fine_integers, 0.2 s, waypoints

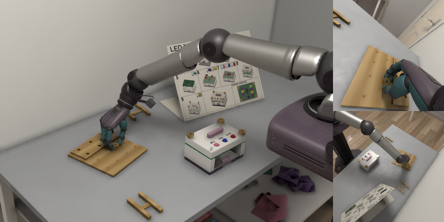R 682 230 27, 0 0 -100, 4 100 0, 19, tips 15 28 124, 24 62 125, 6 62 125, -10 40 65, -21 39 59. Base. Camera -356 1009 891, 62 -61 -49, -69 -73 3
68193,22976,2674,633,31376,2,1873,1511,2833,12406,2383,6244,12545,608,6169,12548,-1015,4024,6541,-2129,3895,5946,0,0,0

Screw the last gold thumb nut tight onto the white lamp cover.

68201,22974,2677,634,31375,3,290,1604,3683,12217,2339,5914,12443,606,5793,12402,-1017,4023,6284,-2065,3894,5687,0,-5,0
